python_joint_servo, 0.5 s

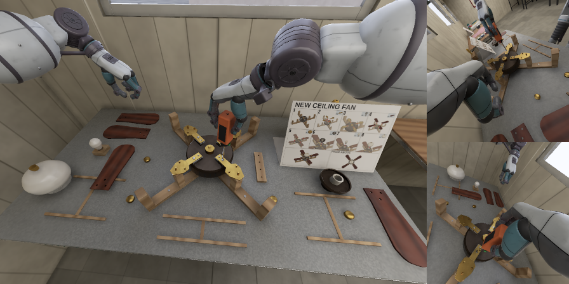R joints 133 43 -100 126 82 -50 29, 574 32 301, 1 1 -100, 50 87 1, 36, tips 21 29 153, 34 84 154, 9 86 154. L joints 117 67 -86 83 125 -84 -77, 703 440 277, 1 -1 -100, 2 100 -1, 6, tips 24 -39 133, 26 -78 136, 9 -54 93. Torso joints 430. Base. Camera 215 13 622, 66 11 -75, 16 -99 0
right.servo_j([2.319, 0.749, -1.743, 2.205, 1.423, -0.867, 0.512])
right.gripper.move(0.036)
right.move_thumb(0.021, 0.029, 0.153)
right.move_index(0.034, 0.084, 0.154)
right.move_middle(0.009, 0.086, 0.154)
left.servo_j([2.043, 1.172, -1.494, 1.442, 2.188, -1.469, -1.340])
left.gripper.move(0.006)
left.move_thumb(0.024, -0.039, 0.133)
left.move_index(0.026, -0.078, 0.136)
left.move_middle(0.009, -0.054, 0.093)
torso.move(0.430)
base.move(0.000, 0.000, 0.000)

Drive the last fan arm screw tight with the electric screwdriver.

right.servo_j([2.313, 0.750, -1.749, 2.207, 1.415, -0.867, 0.514])
right.gripper.move(0.021)
right.move_thumb(0.023, 0.055, 0.146)
right.move_index(0.032, 0.072, 0.151)
right.move_middle(0.009, 0.072, 0.150)
left.servo_j([2.044, 1.171, -1.494, 1.439, 2.188, -1.470, -1.340])
